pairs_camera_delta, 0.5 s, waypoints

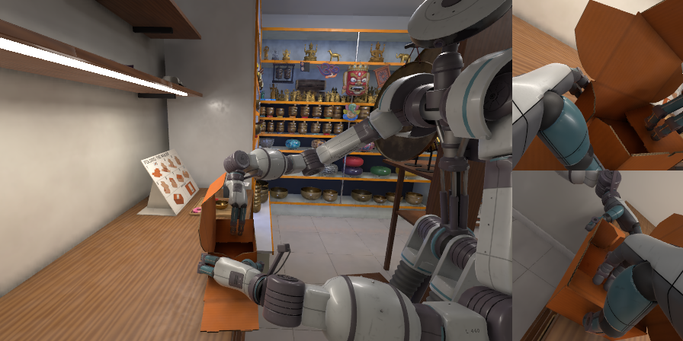R -68 209 908, -8 98 18, 6 19 -98, 49, tips 21 23 153, 30 93 155, 5 92 154. L -67 272 726, -6 16 99, 99 10 4, 119, tips 19 21 146, 30 -144 142, 6 -141 148. Base. Camera 1316, 3 -98 -22

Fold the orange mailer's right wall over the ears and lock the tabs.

R: position x=-1 y=+15 z=+0 rotation rx=+17.6 ry=+0.7 rz=+7.2 grip=-1 thumb thumb_x=+0 thumb_y=+0 thumb_z=+0 index index_x=+0 index_y=+0 index_z=+0 middle middle_x=+1 middle_y=+1 middle_z=+0 | L: position x=-1 y=+0 z=+0 rotation rx=+0.0 ry=-0.1 rz=-0.1 thumb thumb_x=-2 thumb_y=-4 thumb_z=+2 index index_x=+0 index_y=+2 index_z=+1 middle middle_x=+0 middle_y=+4 middle_z=+1 | base forward=+0 left=+0 turn_left=+0.0
